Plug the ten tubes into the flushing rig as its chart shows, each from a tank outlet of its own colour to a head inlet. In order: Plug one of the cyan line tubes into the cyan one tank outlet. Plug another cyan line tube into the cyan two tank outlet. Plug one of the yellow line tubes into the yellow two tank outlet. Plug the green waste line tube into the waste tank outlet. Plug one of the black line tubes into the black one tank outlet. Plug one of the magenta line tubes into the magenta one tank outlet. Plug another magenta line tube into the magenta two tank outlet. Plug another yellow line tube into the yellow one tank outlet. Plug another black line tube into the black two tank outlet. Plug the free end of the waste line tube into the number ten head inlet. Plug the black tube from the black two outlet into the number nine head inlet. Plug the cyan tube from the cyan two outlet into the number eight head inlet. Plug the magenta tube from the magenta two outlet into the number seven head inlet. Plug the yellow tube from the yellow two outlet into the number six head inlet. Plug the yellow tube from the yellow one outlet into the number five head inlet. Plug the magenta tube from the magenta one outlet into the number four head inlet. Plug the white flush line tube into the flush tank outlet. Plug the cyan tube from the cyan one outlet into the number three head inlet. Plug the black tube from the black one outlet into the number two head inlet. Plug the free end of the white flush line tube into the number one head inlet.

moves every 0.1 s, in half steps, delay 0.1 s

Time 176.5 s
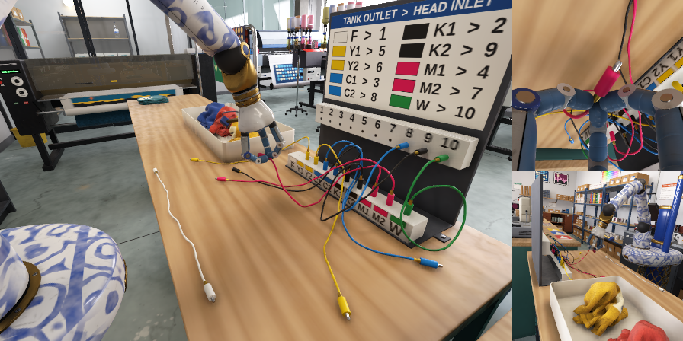C526 R510561391532595504584469545001t500487632i510505631m499501633e443458338

R581488481529566491500m508494493
R574488482533564494500
R572488482535562496500
R574488482535562496500
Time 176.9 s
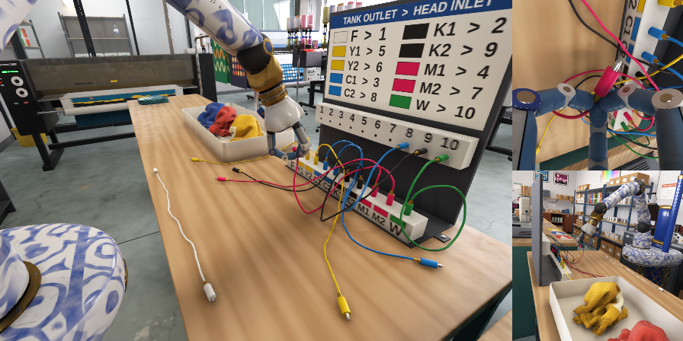C526 R527558387541591506591460493001t500487632i510505632m499501633e445460340

R574488482536564498500
R570488484538562500500
R568488483540560500500
R566490485540560502500
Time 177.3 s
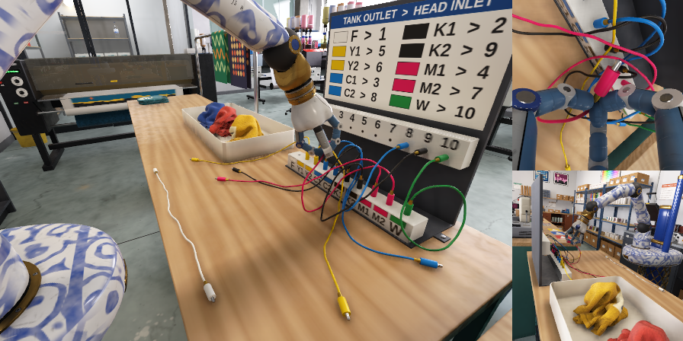C526 R543555384545589509575468442001t500487632i510505632m499501633e451464341

R564494489540558502500
R566502501542556503500
R567514515540552504500
R561522527532540503500
